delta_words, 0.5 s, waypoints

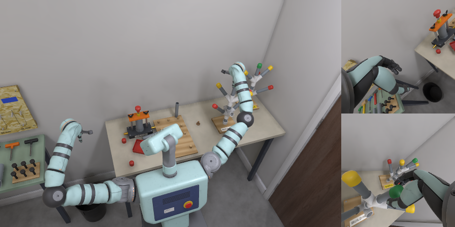R 448 1025 1266, -2 100 3, 60 -1 80, 41, tips 13 13 104, 20 65 106, 5 68 105. L -433 1054 835, 0 100 0, 31 0 -95, 40, tips 12 -13 105, 20 -66 106, 5 -65 105. Base. Camera 1417, 2 72 69, 100 -3 0

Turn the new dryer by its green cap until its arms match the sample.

R right 2 up 4 near 1 tipnear 2 close 1t500499500i500501500m501498500 L right 0 open 1t500500500i500499500m500500500 B500500500
